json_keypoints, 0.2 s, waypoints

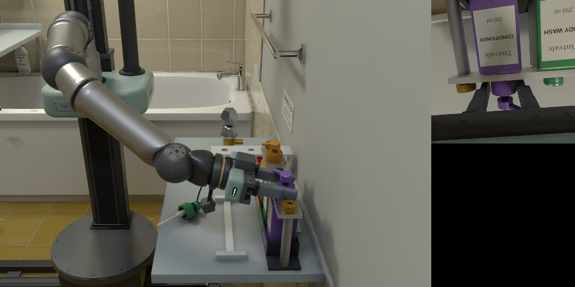R 647 569 150, 7 98 -20, -100 7 1, 42. Camera 1324 417 572, -90 1 -44, 1 100 0
{"arm": {"points": [638.5, 452.0, 173.9, 677.8, 567.1, 149.9, 615.9, 571.6, 150.5]}}

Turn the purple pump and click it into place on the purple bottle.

{"arm": {"points": [642.3, 446.2, 174.9, 681.8, 560.9, 149.9, 619.9, 565.6, 150.5]}}
